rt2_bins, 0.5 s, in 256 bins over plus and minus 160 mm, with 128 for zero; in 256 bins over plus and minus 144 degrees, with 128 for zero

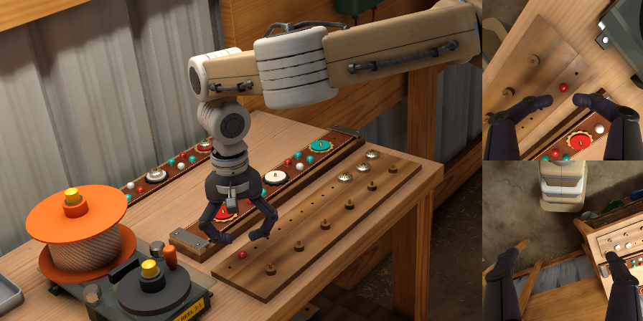R 284 16 303, 0 0 -100, 0 100 0, 126, tips 0 -74 146, 0 74 147. L 251 615 45, 0 0 -100, 34 94 0, 25, tips 0 21 130, 0 -20 130. Base. Camera -618 887 717, 83 -28 -49, -37 -92 -11

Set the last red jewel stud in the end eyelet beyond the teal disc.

0 128 128 128 128 128 128 0 128 128 128 128 128 128 128 129 116 128 128 128 204 128 128 128 128 128 128 128 128 128
